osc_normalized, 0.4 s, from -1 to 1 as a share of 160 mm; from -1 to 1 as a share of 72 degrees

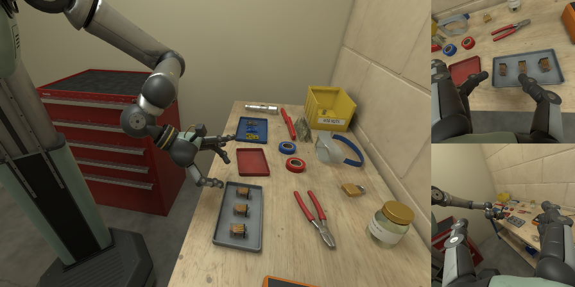R 575 -51 455, -14 99 -7, 97 13 -19, 126, tips 0 -75 145, 23 74 147, 0 74 147, -23 74 147. L 460 474 108, 46 65 -60, 63 -72 -30, 54, tips 0 37 145, 23 -99 132, 0 -34 147, -23 -99 132. Camera 800 240 463, -70 45 -55, 54 84 -1

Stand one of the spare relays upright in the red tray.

[-0.001, -0.002, 0.000, 0.000, 0.000, 0.000, -1.00, 0.000, 0.000, 0.000, 0.000, 0.000, 0.000, 0.000, 0.000, 0.000, 0.000, 0.000, 0.000, -0.005, 0.042, -0.085, -0.009, 0.001, -0.003, 0.25, 0.000, -0.025, -0.001, 0.000, 0.000, 0.000, 0.000, 0.027, 0.000, 0.000, 0.000, 0.000]
